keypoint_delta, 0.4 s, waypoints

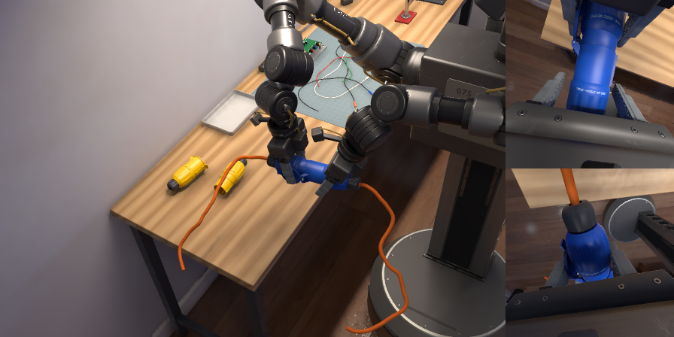R 10 930 898, 16 98 -8, 44 0 90, 59. L 84 937 865, -38 90 19, 45 0 89, 80. Camera 1191, -7 71 70, 99 10 0

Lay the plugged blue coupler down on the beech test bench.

R500499501518499533483499463 L505488498500501500500500500
